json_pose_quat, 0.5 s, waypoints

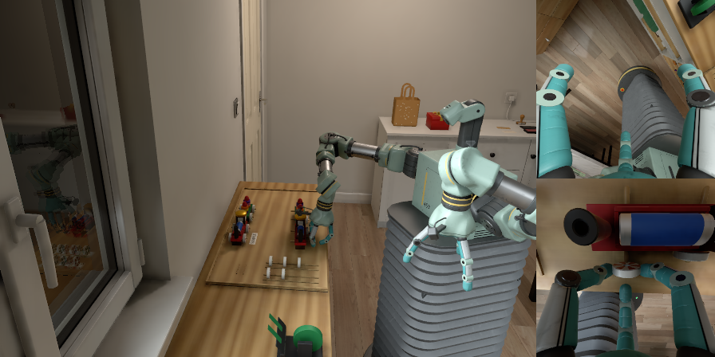R 419 -259 813, 13 -4 -99, -74 -67 -7, 32, tips 0 -26 146, 23 16 146, -15 9 143. L 364 399 1131, 0 0 -100, 85 -52 0, 142, tips 0 82 147, 71 -41 147, -71 -41 147. Base. Camera 965 1107 1697, -23 -89 -39, -97 25 0
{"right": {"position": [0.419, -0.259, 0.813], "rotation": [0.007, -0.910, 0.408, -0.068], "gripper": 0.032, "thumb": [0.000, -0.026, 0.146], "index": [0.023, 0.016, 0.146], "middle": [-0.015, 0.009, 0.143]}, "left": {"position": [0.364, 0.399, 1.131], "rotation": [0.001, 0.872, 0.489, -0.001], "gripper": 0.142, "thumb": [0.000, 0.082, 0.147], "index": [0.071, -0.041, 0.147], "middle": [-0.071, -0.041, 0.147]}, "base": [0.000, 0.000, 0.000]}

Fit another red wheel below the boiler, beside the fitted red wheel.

{"right": {"position": [0.424, -0.261, 0.814], "rotation": [0.006, -0.909, 0.412, -0.068], "gripper": 0.020, "thumb": [0.000, -0.023, 0.146], "index": [0.022, 0.010, 0.146], "middle": [-0.018, 0.010, 0.145]}}
